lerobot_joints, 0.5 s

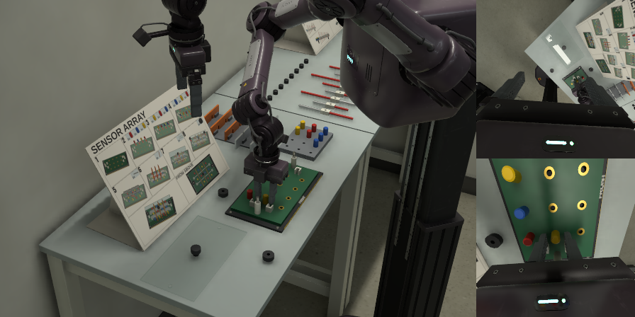R joints 35 55 -84 112 -59 -42 88, 271 -196 891, 0 0 -100, -71 71 0, 30. L joints 131 0 -117 74 -78 46 159, 512 -12 1336, 0 0 -100, 0 -100 0, 110. Torso joints 935. Base. Camera 764 1111 1967, -25 -79 -56, -95 30 0
{"right_j1.pos": 34.5, "right_j2.pos": 54.6, "right_j3.pos": -83.6, "right_j4.pos": 111.6, "right_j5.pos": -58.8, "right_j6.pos": -41.9, "right_j7.pos": 88.0, "right_grip.pos": 28, "left_j1.pos": 131.0, "left_j2.pos": 0.5, "left_j3.pos": -116.8, "left_j4.pos": 74.3, "left_j5.pos": -77.9, "left_j6.pos": 46.2, "left_j7.pos": 158.8, "left_grip.pos": 100, "t1.pos": 934.6, "forward.pos": 0.0, "left.pos": 0.0, "turn_left.pos": 0.0}

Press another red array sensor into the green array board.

{"right_j1.pos": 36.2, "right_j2.pos": 58.5, "right_j3.pos": -81.5, "right_j4.pos": 119.0, "right_j5.pos": -66.0, "right_j6.pos": -41.2, "right_j7.pos": 93.0, "right_grip.pos": 28, "left_j1.pos": 131.0, "left_j2.pos": 0.5, "left_j3.pos": -116.7, "left_j4.pos": 74.4, "left_j5.pos": -77.9, "left_j6.pos": 46.1, "left_j7.pos": 158.9, "left_grip.pos": 100, "t1.pos": 934.7, "forward.pos": 0.0, "left.pos": 0.0, "turn_left.pos": 0.0}
